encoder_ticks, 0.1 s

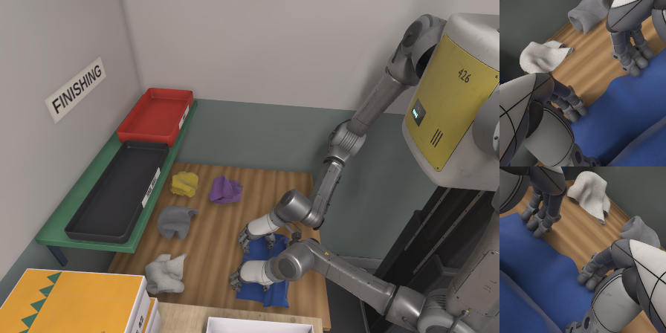R joints 15 12 -67 82 -16 -61 70, 476 17 17, -2 0 -100, 99 15 -2, 56, tips 13 14 134, 25 86 135, 7 86 135, -11 87 132. L joints -2 15 -37 92 -9 -51 35, 484 146 17, -2 0 -100, -99 16 2, 60, tips 12 -13 134, 25 -89 135, 6 -89 135, -11 -89 131. Torso joints 937. Base. Camera 495 572 885, 3 -75 -66, -100 -8 4
2219,2186,1289,2986,1870,1355,2847,56,13,14,134,25,86,135,7,86,135,-11,87,132,2023,2214,1626,3100,1941,1469,2452,60,12,-13,134,25,-89,135,6,-89,135,-11,-89,131,937,0,0,2048

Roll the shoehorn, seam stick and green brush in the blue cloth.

2216,2187,1288,2989,1870,1352,2845,66,12,10,134,25,93,135,7,94,135,-11,92,132,2020,2215,1626,3101,1943,1466,2451,70,11,-8,134,25,-94,135,6,-95,135,-11,-94,131,937,0,0,2048
